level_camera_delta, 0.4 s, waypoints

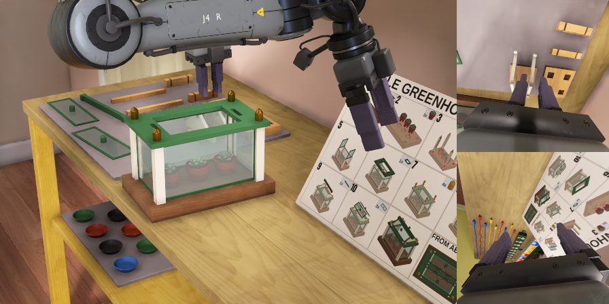R 228 427 1012, 35 92 -15, 39 0 92, 94. L -42 574 1600, 4 100 4, 86 -5 50, 26. Base. Camera 688, 0 42 91, 100 0 0

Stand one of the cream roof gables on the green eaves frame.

R500500500 L516554479496498504500
